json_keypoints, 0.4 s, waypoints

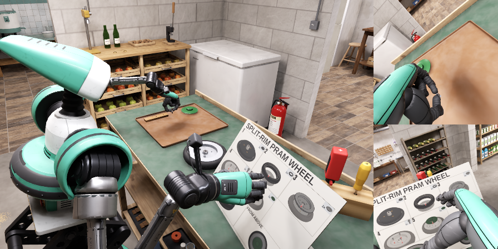R 376 -433 1059, 64 52 -56, 68 -73 9, 96, tips 15 -12 123, 21 106 124, 4 106 125, -13 107 122, -28 104 102. L 611 286 896, 0 0 -100, -100 -5 0, 0, tips 17 -35 106, 19 -53 108, 7 -44 69, -10 -41 61, -21 -40 55. Base. Camera -52 -812 1523, 50 72 -48, 82 -57 0
{"right": {"points": [298.4, -496.1, 1125.6, 336.4, -390.9, 1053.1, 414.8, -475.7, 1064.0], "thumb": [14.9, -12.0, 123.1], "index": [21.1, 105.6, 124.2], "middle": [3.9, 106.3, 125.3], "ring": [-12.6, 106.7, 121.6], "little": [-28.1, 104.4, 102.2]}, "left": {"points": [610.8, 285.8, 1016.1, 601.3, 285.1, 896.1, 621.2, 286.1, 896.2], "thumb": [17.5, -34.6, 106.4], "index": [18.9, -53.4, 107.9], "middle": [6.8, -43.7, 68.5], "ring": [-10.0, -41.0, 61.0], "little": [-21.3, -40.0, 55.2]}, "base": [0.0, 0.0, 0.000]}

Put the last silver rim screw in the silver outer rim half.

{"right": {"points": [298.6, -496.2, 1125.4, 336.6, -391.0, 1052.9, 415.0, -475.8, 1063.7]}, "left": {"points": [608.3, 194.4, 1014.9, 600.0, 198.0, 894.8, 618.4, 190.2, 895.0], "thumb": [17.6, -36.3, 105.0], "index": [18.7, -52.0, 106.7], "middle": [6.7, -43.7, 68.9], "ring": [-10.1, -41.0, 61.4], "little": [-21.0, -40.0, 55.1]}, "base": [0.1, -0.1, 0.000]}
